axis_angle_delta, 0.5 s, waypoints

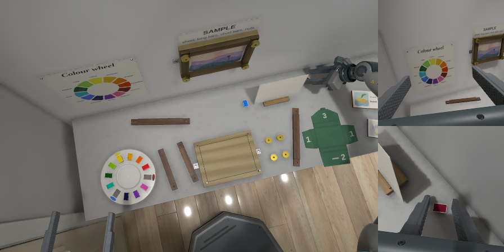R 613 -700 845, 49 21 -85, 39 -92 0, 45. L 565 263 1270, 81 -55 -21, -55 -83 6, 128. Base. Camera 465 19 2000, 20 -13 -97, -54 -84 0

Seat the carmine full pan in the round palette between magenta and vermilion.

right position: 0.0 0.0 -2.2; gripper: 4.6
left position: 0.0 0.0 0.0; rotation: 0.15 0.99 0.01 0.1
base: 0.0 0.0 0.0
